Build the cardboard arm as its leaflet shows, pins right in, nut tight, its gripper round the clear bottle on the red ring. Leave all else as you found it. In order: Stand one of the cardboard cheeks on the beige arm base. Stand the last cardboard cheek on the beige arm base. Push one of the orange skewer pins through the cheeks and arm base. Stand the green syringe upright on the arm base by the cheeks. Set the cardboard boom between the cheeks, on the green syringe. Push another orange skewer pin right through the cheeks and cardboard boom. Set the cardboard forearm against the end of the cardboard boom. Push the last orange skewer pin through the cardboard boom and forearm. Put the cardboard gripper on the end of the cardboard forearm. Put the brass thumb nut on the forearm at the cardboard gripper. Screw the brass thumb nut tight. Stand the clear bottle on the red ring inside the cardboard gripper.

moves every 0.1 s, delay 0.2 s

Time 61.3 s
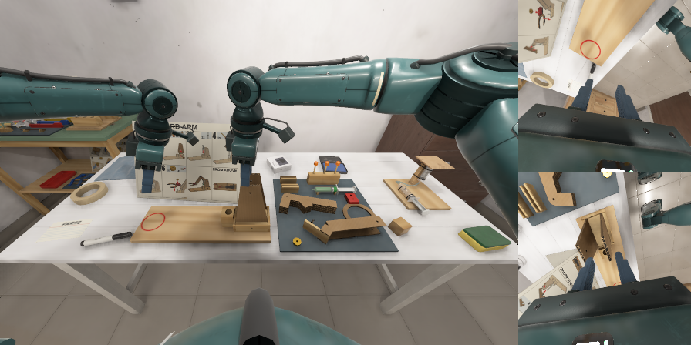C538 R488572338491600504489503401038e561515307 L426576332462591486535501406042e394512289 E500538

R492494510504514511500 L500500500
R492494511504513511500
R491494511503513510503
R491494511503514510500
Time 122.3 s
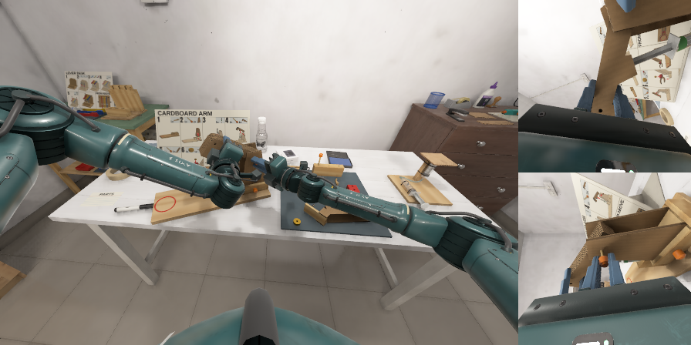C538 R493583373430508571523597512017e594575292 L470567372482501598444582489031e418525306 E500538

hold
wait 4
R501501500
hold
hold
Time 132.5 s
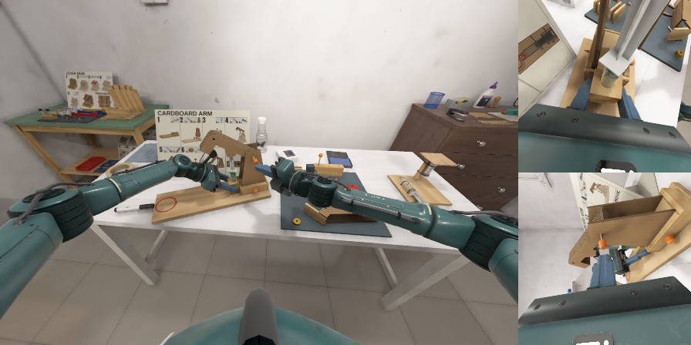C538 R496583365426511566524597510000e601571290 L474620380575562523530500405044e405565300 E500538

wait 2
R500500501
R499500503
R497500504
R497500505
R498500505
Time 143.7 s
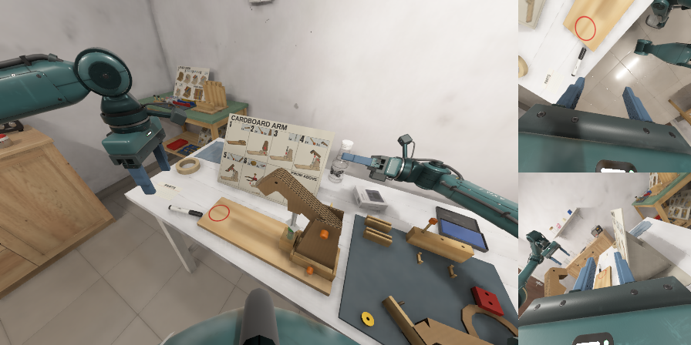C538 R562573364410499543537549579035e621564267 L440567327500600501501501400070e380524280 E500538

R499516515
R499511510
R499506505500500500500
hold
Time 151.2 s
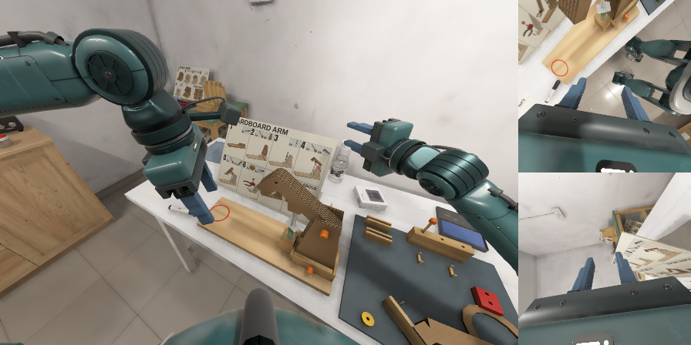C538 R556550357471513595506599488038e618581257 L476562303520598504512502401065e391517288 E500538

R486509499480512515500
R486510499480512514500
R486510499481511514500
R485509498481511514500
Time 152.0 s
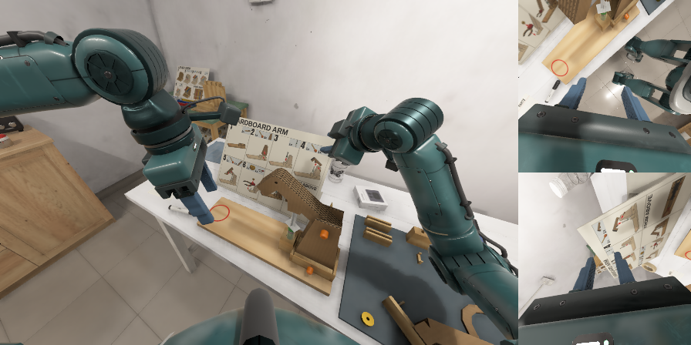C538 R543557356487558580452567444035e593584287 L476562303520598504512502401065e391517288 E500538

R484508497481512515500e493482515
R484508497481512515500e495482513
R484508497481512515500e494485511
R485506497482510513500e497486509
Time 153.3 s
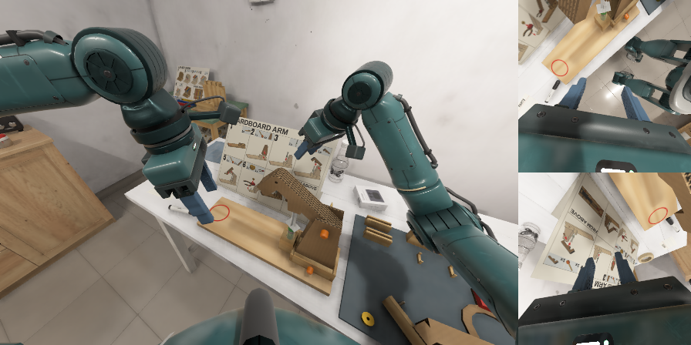C538 R528564353474587543414500448037e584572300 L476561303520598504512502401065e391517288 E500538

hold
L500500499
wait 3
B499499497
B497494488
B495488476
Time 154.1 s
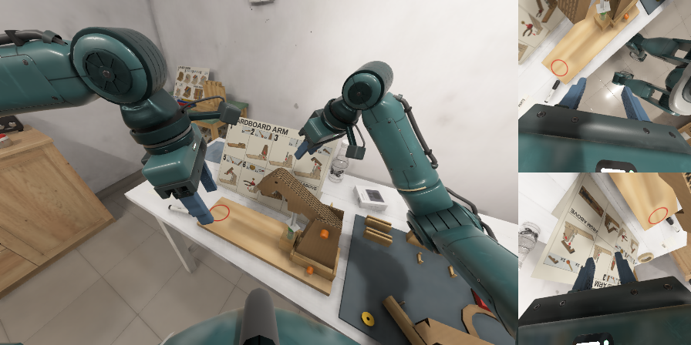C538 R528564353474586543414500448037e584572300 L476561303520598504512502401065e391517288 E500538

B492482465
B490476455
B487471445
B486469439
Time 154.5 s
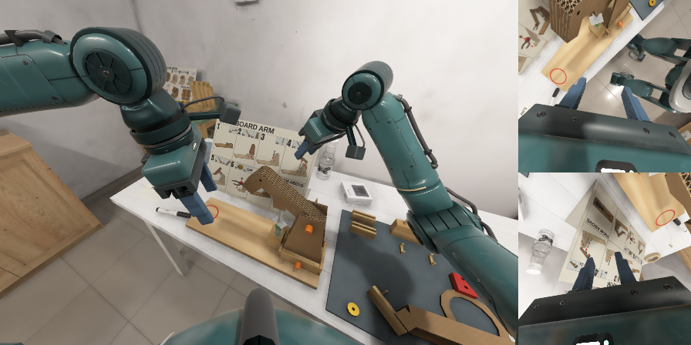C538 R529564353474587543414500448037e584572300 L476561303520598504512501401065e391517288 E500538

B485468437
B485467435
B485468436
B486470440
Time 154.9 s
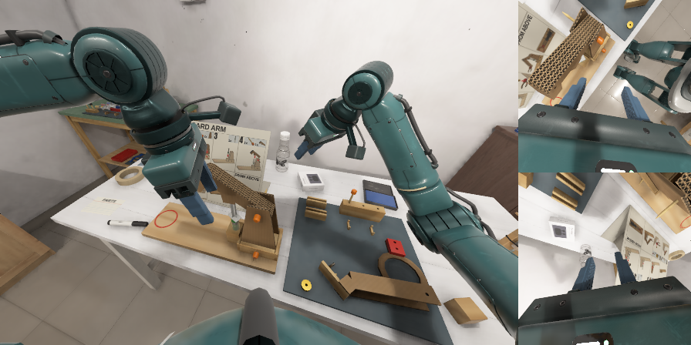C538 R529564353474586543414500448037e584572300 L476561303520598504512501401065e391517288 E500538

B487473446
B489476454
B492481464
B495487475
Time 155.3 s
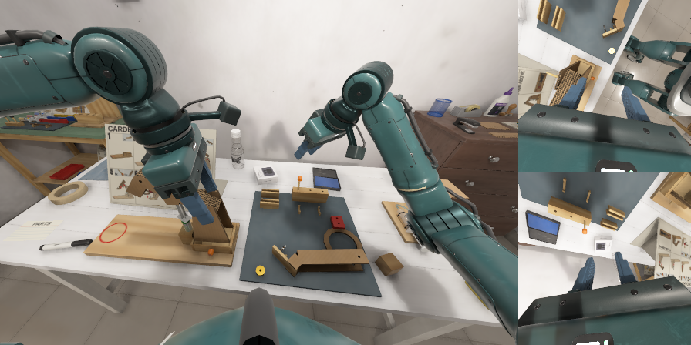C538 R528564353474586543414500448037e584572300 L476561303520598504512502401065e390517288 E500538

B498494487
hold
hold
hold
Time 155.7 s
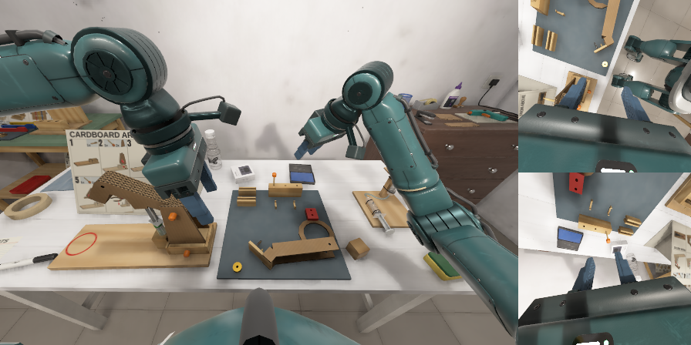C538 R528564353474586543414500448037e584572300 L476561303520598504512502401065e390517288 E500538

hold
R500501501
R495505506e503497500
R490511512e504493501
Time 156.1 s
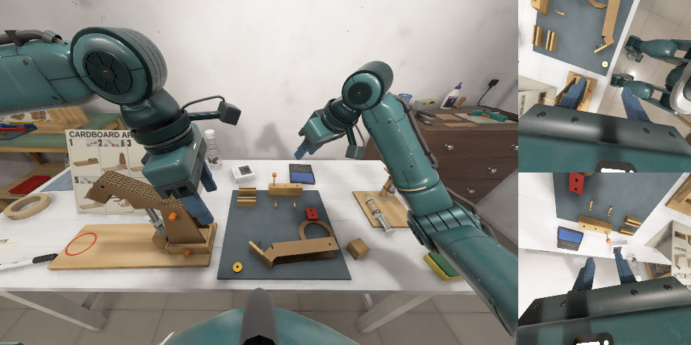C538 R528564353474586543414500448037e584572300 L476561303520598504512502401065e391517288 E500538

R485517521e502490503
R480523528e493496505
R477527532e482502507
R474529534e475504508
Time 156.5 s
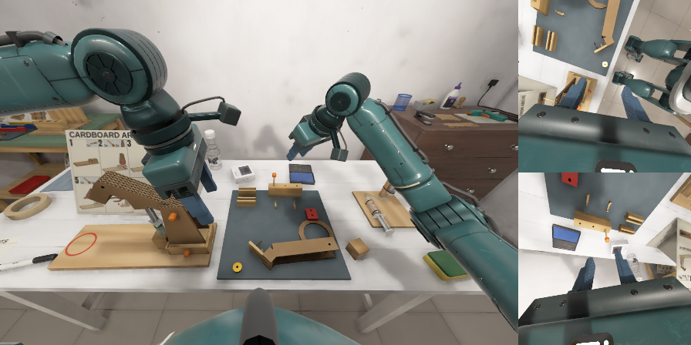C538 R523570360474587543414500448037e585569301 L476562303520598504512502401065e391517288 E500538

R477528530e477504506
R481528525
R489524515
R496518505
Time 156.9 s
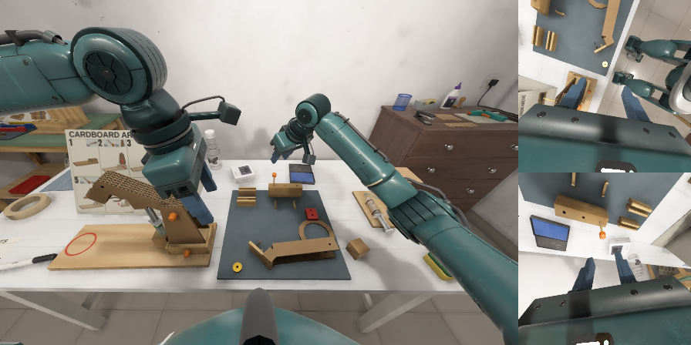C538 R513583374474587542414500448037e576570304 L476561303520598504512502401065e391517288 E500538

R499510500
R500503500
hold
hold
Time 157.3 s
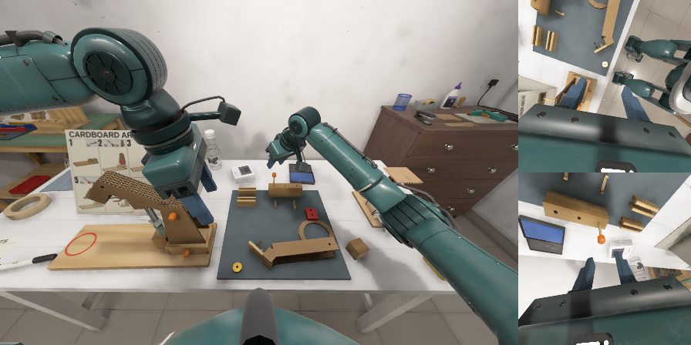C538 R511589377474587543414500448037e573572304 L476561303520598504512502401065e391517288 E500538

hold
hold
hold
R499500500
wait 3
R499506501
R499513501
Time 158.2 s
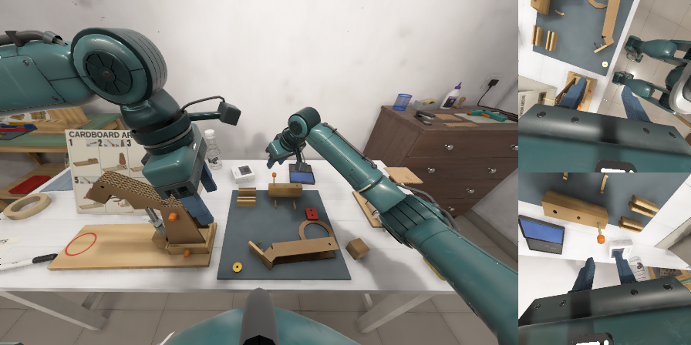C538 R511589377474587543414500448037e573573304 L476561303520598504512502401065e391517288 E500538

R499519501
R500522501
R500519501
R500514500
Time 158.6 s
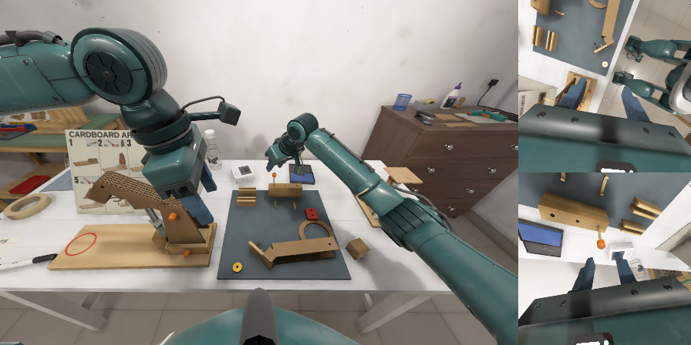C538 R511594377474587543415500448037e572575303 L476561303520598504512502401065e391517288 E500538

R500507500
hold
hold
R500500500500501500463
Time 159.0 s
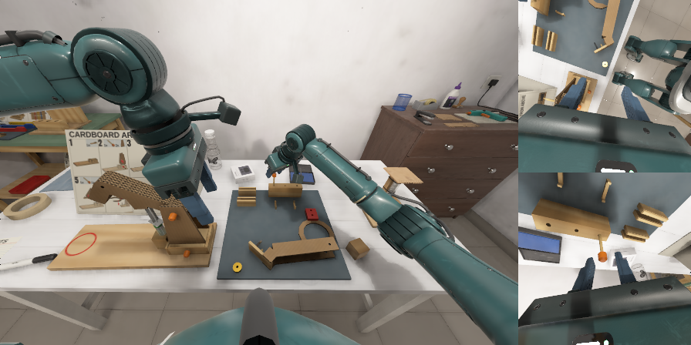C538 R511600377474587543414500448037e572578301 L476561303520598504512502401065e391517288 E500538

hold
hold
hold
hold
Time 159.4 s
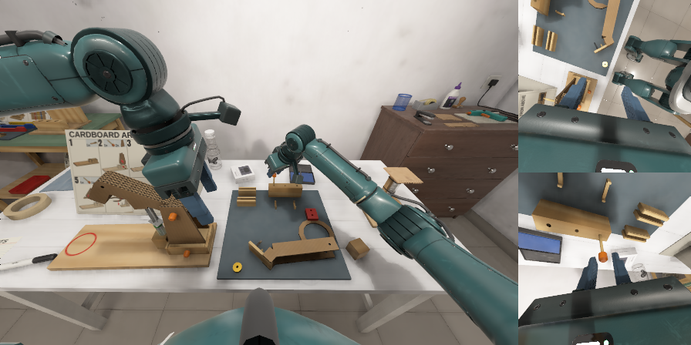C538 R511601377475587543414500449023e572578301 L476561303520598504512502401065e391517288 E500538

hold
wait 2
R500491500
R500482500
R500477500
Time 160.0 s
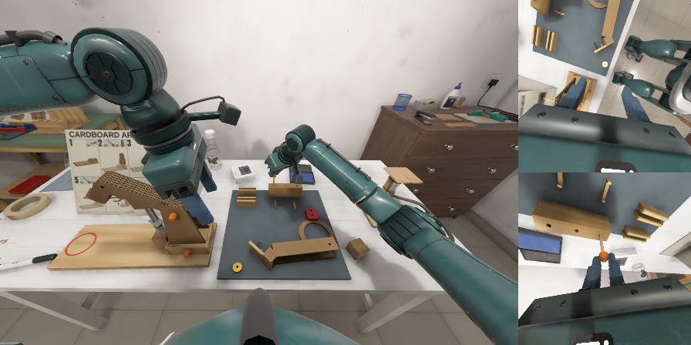C538 R511601377475587543414500449014e572578301 L476561303520598504512502401065e391517288 E500538

R500476500
R500475500
R501475500501499499500
R503479499507494495500
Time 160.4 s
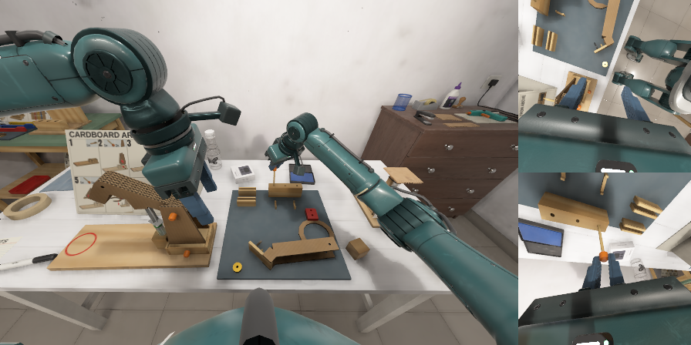C538 R511591377475587543414500449014e572574303 L476561303520598504512502401065e391517288 E500538

R506483498513489491500 L501501500
R509486498517487488500 L507506501
R509487498518486486500 L514512503
R509488498519485486500 L523519506
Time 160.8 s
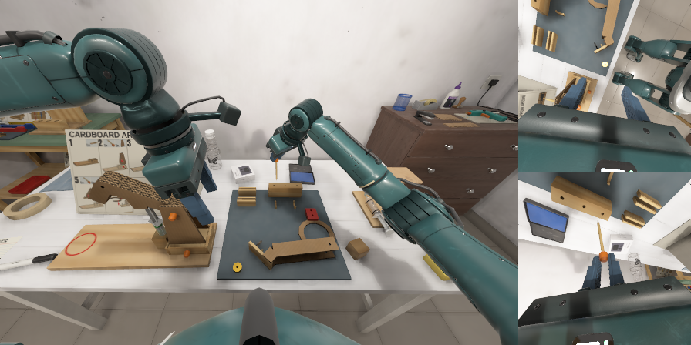C538 R512582377477583550419512442014e574570304 L476562303520598504512502401065e391517288 E500538

R508487498519485486500 L531525507
R508488497519485486500e524496491 L536530507
R507487497519485486500 L540533508
R507487497519485487500 L541534509e540509522
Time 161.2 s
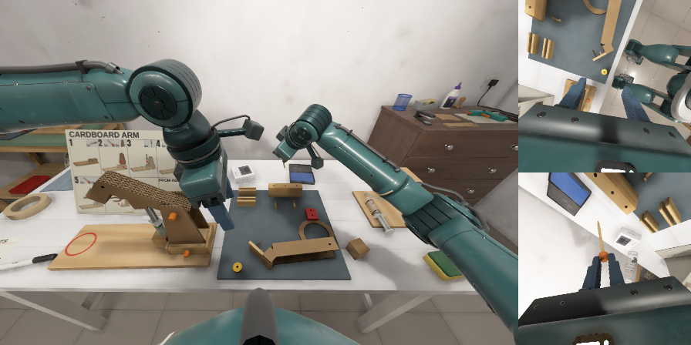C538 R516576376481571568439546435014e583569301 L485570305520598504512501401065e399518295 E500538

R507487496519485487500 L540534508
R507487496519485486500 L540534508
R507486496520485486500 L541535509
R506487496519485487500 L541534509
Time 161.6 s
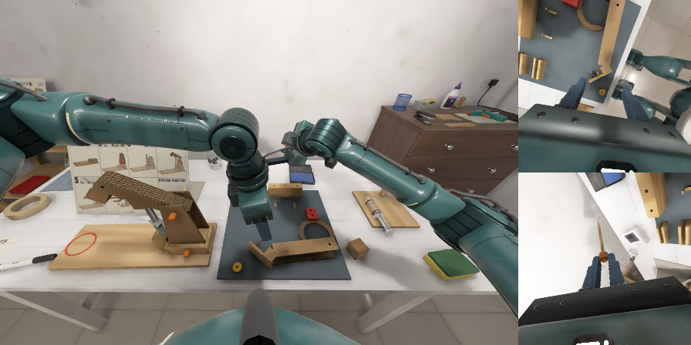C538 R519570374477553582467575442014e594568296 L503584308520598504512501401065e417523305 E500538

R506486495519485486500 L540534508
R506486494519485486500 L534532507e536516504
R505487494519485487500 L527529506
R505487495518486488500 L515524504
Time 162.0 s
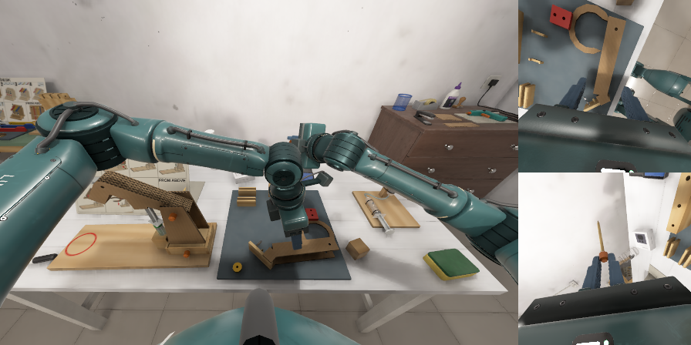C538 R522564372467533588497593464014e604566289 L521600312520598504512501401065e436532311 E500538

R505489496515488489500 L505519502
R503492496511491492500 L500510501
R501495497507494495500
R501498499504497497500
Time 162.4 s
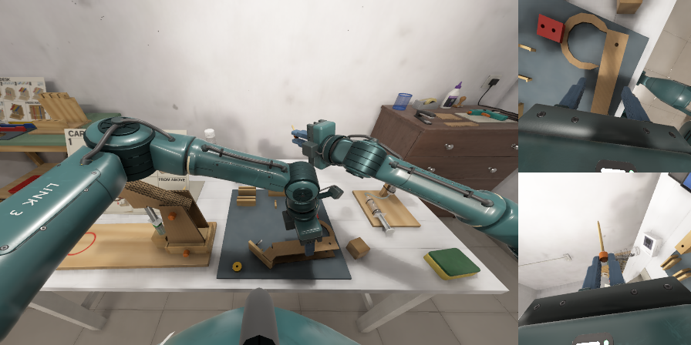C538 R524557370453517587521597492014e612562283 L528610313520598504512502401065e444537311 E500538

L500500500
R500500500
hold
hold
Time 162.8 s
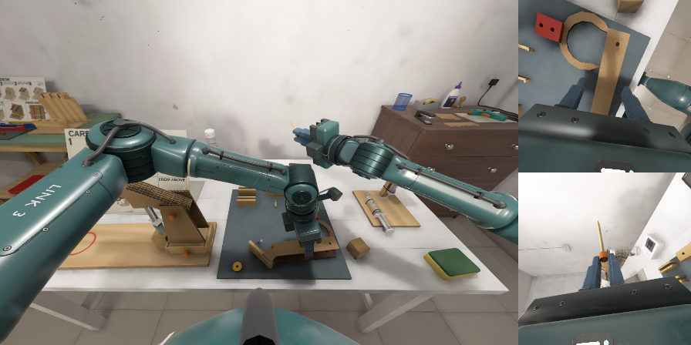C538 R525556369449514585526597500014e614561281 L528611314520598504512502401065e444538311 E500538

hold
L499509499499500500500
L498518498
L498525499
L499527500
L500525499
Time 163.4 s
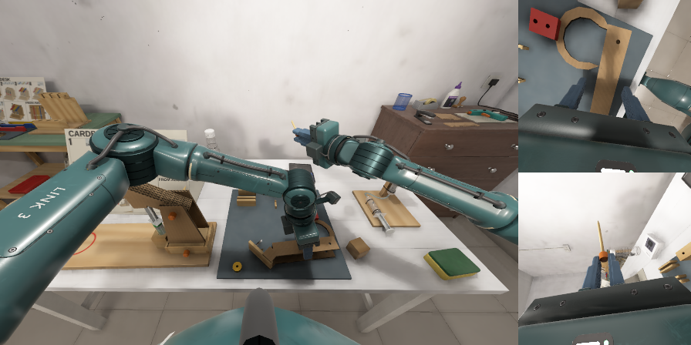C538 R525556369449514585526597500014e614561281 L528615313520598503512501401065e444540312 E500538

L500519499
L500510500
hold
hold
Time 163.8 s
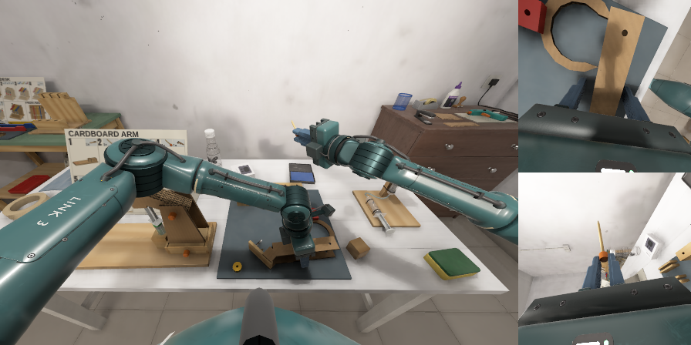C538 R525556369449514585526597500014e614561281 L528625313520598503512501401065e445546311 E500538

L500500500500500500460
L500500500500500500460e501496500
L500500500500500500460
L500500500500500500460
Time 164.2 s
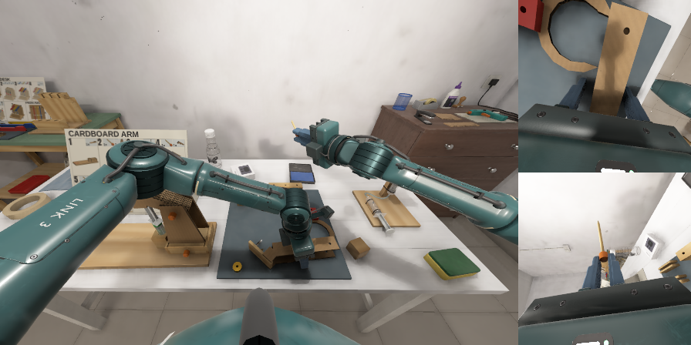C538 R525556369449514585526597500014e614561281 L528626313520598503512501401059e445547311 E500538

L499500500500500500460
L499500500500500500462
hold
hold
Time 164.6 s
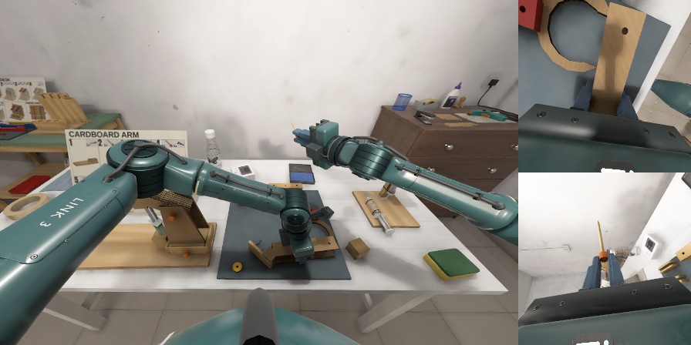C538 R525557369449514585526597500014e614562281 L528626313521598503511501401038e445546311 E500538

L500491500
L500480501
L497469504503499499500
L492462508506497498500
L484458516512495495500
